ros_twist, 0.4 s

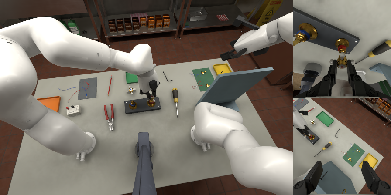R 336 -395 366, 40 38 -83, 71 -70 2, 89. L 278 -58 129, -26 -15 -95, 49 -87 0, 25. Camera -96 -5 789, 47 -3 -88, -7 -100 0

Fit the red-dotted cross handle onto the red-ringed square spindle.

right_twist: {linear: {x: 0.000, y: 0.000, z: 0.000}, angular: {x: 0.00, y: 0.00, z: 0.00}}
right_gripper: {position: 0.089}
left_twist: {linear: {x: -0.002, y: 0.000, z: -0.015}, angular: {x: 0.00, y: 0.00, z: 0.00}}
left_gripper: {position: 0.000}
